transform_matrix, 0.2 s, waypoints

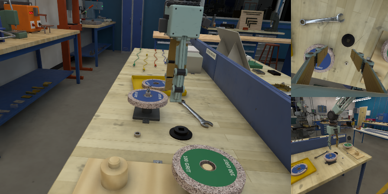R 467 -718 138, 0 0 -100, -99 -12 -1, 89. Base. Camera -151 -644 358, 92 2 -38, 4 -100 6
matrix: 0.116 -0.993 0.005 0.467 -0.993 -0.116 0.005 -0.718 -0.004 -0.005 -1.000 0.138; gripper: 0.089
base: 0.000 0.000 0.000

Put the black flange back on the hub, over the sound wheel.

matrix: 0.115 -0.993 -0.004 0.437 -0.993 -0.115 -0.005 -0.747 0.005 0.005 -1.000 0.110; gripper: 0.064
